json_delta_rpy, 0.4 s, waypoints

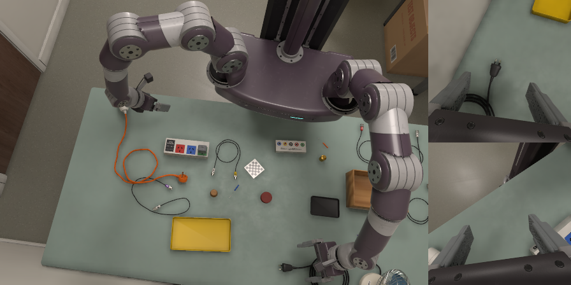R 144 -441 138, -40 28 -87, 33 93 15, 94. L 575 218 128, 26 -41 -87, -92 -37 -10, 94. Base. Camera 579 -98 1175, -30 -8 -95, -25 97 0

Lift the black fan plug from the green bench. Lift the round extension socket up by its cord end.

{"right": {"position": {"x": 2.0, "y": -60.0, "z": -18.3}, "rotation": {"roll": -4.1, "pitch": 0.3, "yaw": 18.2}}, "left": {"position": {"x": 11.4, "y": -8.0, "z": -14.5}, "rotation": {"roll": 0.1, "pitch": -2.7, "yaw": -5.2}}, "base": {"forward": 0.1, "left": 0.1, "turn_left": 0.0}}
